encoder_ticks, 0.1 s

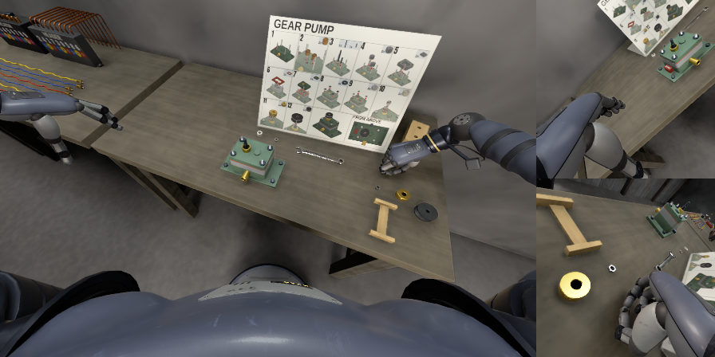R joints 68 67 -87 72 125 -74 -100, 482 -407 863, 0 0 -100, -7 100 0, 2, tips 18 34 106, 19 58 108, 7 43 69, -10 40 61, -21 39 55. L joints 79 101 -66 121 105 -64 -10, 400 399 1093, 0 0 -100, -87 50 0, 96, tips 15 12 123, 21 -106 124, 4 -106 125, -13 -107 122, -28 -104 102. Torso joints 710. Base. Head 1 58. Camera 119 1 1406, 52 1 -85, 2 -100 0
2826,2806,1064,2870,3473,1203,914,2,18,34,106,19,58,108,7,43,69,-10,40,61,-21,39,55,2949,3202,1302,3420,3246,1319,1932,96,15,12,123,21,-106,124,4,-106,125,-13,-107,122,-28,-104,102,710,0,0,2048,2063,2712

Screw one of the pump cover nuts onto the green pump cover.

2834,2811,1069,2877,3470,1193,925,0,18,39,104,20,51,105,7,43,67,-10,40,59,-21,39,54,2949,3202,1302,3420,3246,1319,1932,96,15,12,123,21,-106,124,4,-106,125,-13,-107,122,-28,-104,102,710,0,0,2048,2063,2712
